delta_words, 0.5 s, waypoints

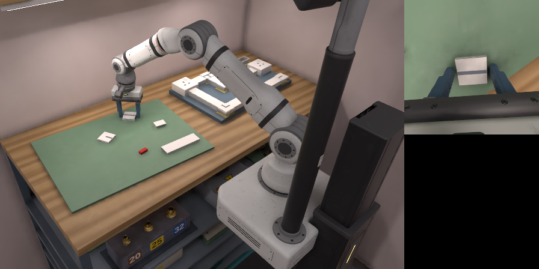R -262 841 1210, 1 100 -1, -100 1 5, 60. Base. Camera 1744, 2 61 79, 100 -4 0

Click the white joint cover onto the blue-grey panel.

R right 0 tipaway 0 close 22
